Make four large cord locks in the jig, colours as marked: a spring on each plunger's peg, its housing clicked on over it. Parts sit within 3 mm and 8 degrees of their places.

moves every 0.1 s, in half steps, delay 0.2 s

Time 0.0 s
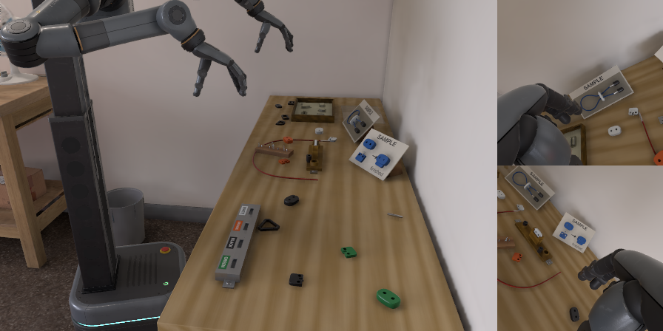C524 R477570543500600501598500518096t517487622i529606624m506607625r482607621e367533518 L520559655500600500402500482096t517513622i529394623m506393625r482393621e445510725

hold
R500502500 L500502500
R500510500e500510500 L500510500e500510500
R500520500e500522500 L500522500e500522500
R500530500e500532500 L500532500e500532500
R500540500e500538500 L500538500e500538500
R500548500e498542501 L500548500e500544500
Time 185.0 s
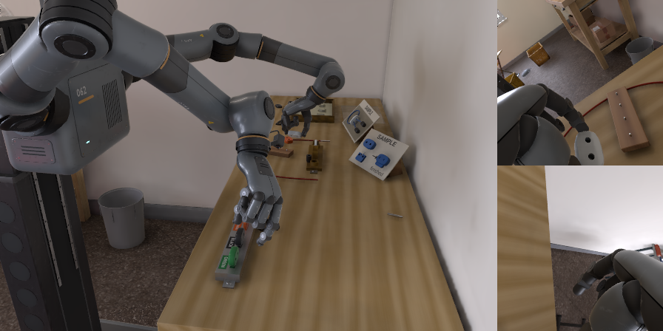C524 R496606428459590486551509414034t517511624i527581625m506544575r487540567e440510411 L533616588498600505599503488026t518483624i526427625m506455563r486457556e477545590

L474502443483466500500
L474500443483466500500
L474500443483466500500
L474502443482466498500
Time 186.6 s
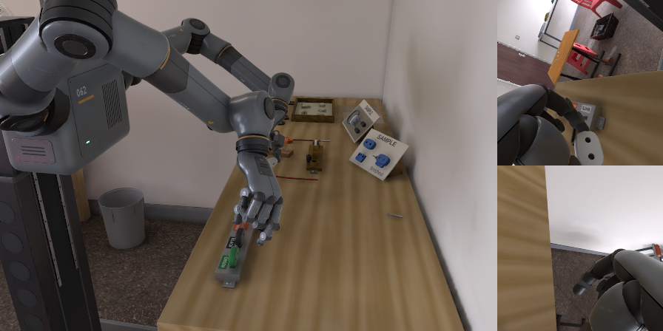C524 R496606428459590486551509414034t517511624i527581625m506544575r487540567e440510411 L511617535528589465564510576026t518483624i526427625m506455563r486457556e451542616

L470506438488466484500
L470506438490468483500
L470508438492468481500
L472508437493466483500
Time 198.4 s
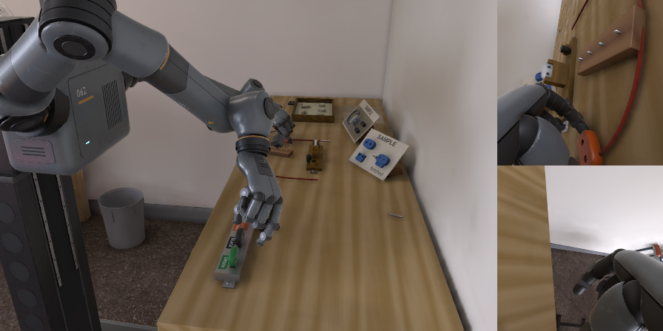C524 R496606428459590486551509414034t517511624i527581625m506544575r487540567e440510410 L534637641553584513459511591025t515483623i526427625m506456566r487459558e426570625

L500478500t503486498m500499499r500499499
L500486500
L500492500
hold
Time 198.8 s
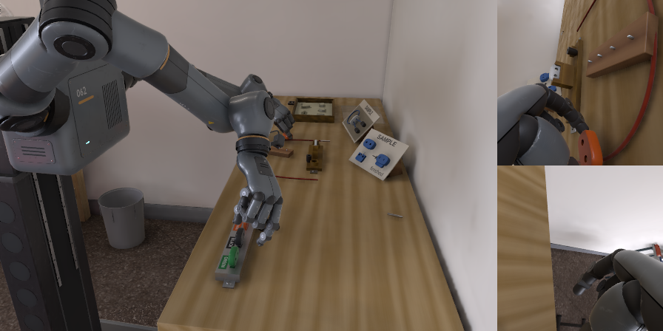C524 R496606428459590486551509414034t517511624i527581625m506544575r487540567e440510410 L534633641553584513459511591025t515483623i526427625m506456564r487458557e425567626

hold
L499490498
L497480492501500502500
L494468477500502507500
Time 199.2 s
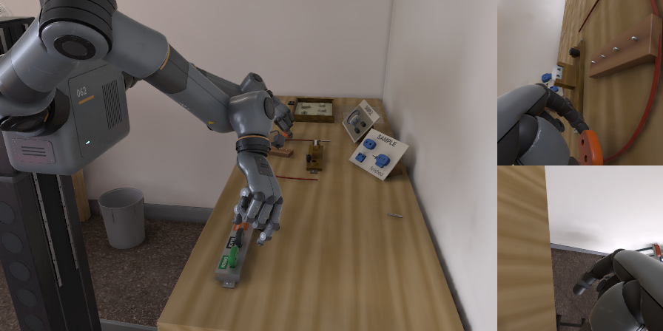C524 R496606428459590486551509414034t517511624i527581625m506544575r487540567e440510410 L534632641553584513459511591026t516483623i526427625m506455563r486458556e425566626

L491458457499504513500
L487456433498504518500
L484460416497506524500
L480466404497508530500
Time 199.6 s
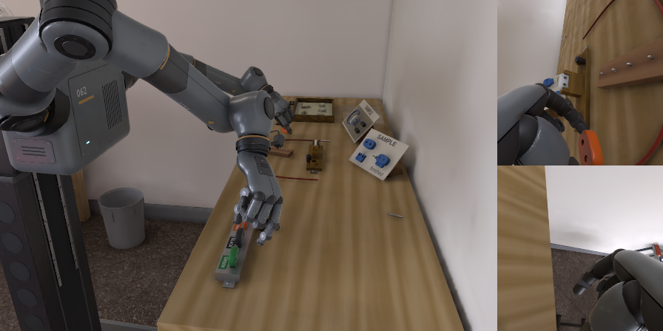C524 R496606428459590486551509414034t517511624i527581625m506544575r487540567e440510410 L532625634547587512460508591026t516483623i526427625m506455563r486458556e424555627

L480470399498508531500
L479478395498508531500
L479484395497508530500
L480486394497508530500
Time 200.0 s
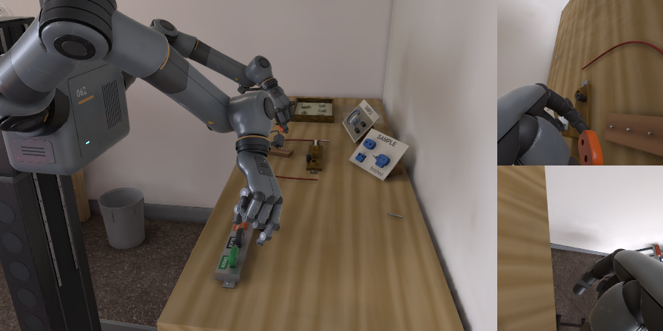C524 R496606428459590486551509414034t517511624i527581625m506544575r487540567e440510410 L527618612527596509464501593026t516483623i526427625m506455563r486458556e429539624

L480490394496508532500
L480494394496506532500
L482494392498506531500
L481496391498508531500
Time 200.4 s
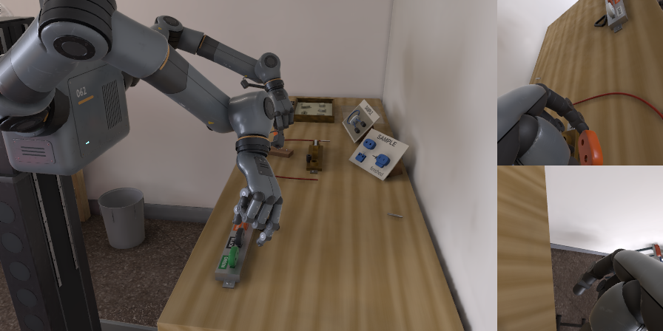C524 R496606428459590486551509414034t517511624i527581625m506544575r487540567e440510410 L521616589505600506470495595026t516483623i526427625m506455563r486458556e434546624

L481496391498508531500
L481498391498508531500
L481500391496506532500
L479500392496506532500
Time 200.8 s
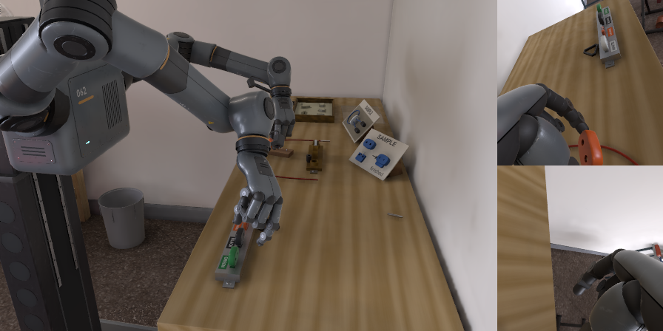C524 R496606428459590486551509414034t517511624i527581625m506544575r487540567e440510410 L516615565482598506477490597026t516483623i526427625m506455563r486458556e446557620

L479502392497508530500
L479502392497508530500
L479504392498506531500
L479506392498506531500
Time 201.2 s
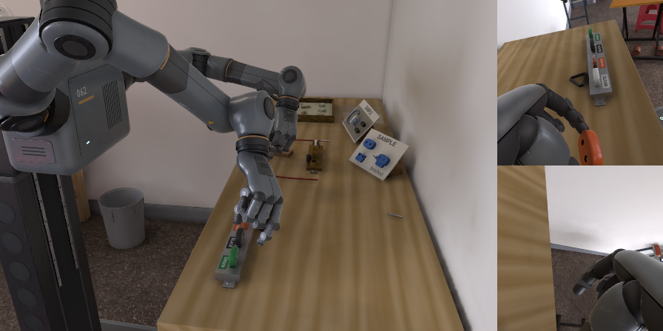C524 R496606428459590486551509414034t517511624i527581625m506544575r487540567e440510410 L511616542459591505486488598026t516483623i526427625m506455563r486458556e460567609

L478510393497506530500
L478512393497506530500
L478514393497508530500
L478518393497508530500
